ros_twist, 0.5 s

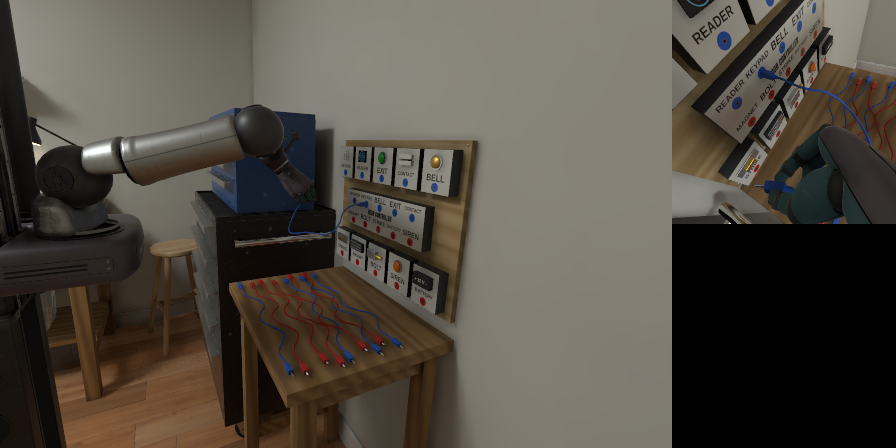R 640 221 285, 56 45 -70, 28 -89 -36, 1, tips 15 35 125, 16 57 126, 6 45 63, -11 43 56, -22 42 51. Base. Camera 200 -785 456, 46 86 -23, 89 -46 4

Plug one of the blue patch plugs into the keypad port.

twist: {linear: {x: 0.100, y: -0.002, z: 0.145}, angular: {x: 0.22, y: 0.06, z: -0.56}}
gripper: {position: 0.000}
thumb: {thumb_x: 0.000, thumb_y: -0.004, thumb_z: 0.002}
index: {index_x: -0.001, index_y: 0.003, index_z: 0.002}
middle: {middle_x: 0.000, middle_y: -0.001, middle_z: 0.003}
ring: {ring_x: 0.000, ring_y: -0.001, ring_z: 0.005}
little: {little_x: 0.001, little_y: -0.002, little_z: 0.004}
cmd_vel: {linear: {x: 0.000, y: 0.000}, angular: {z: 0.000}}
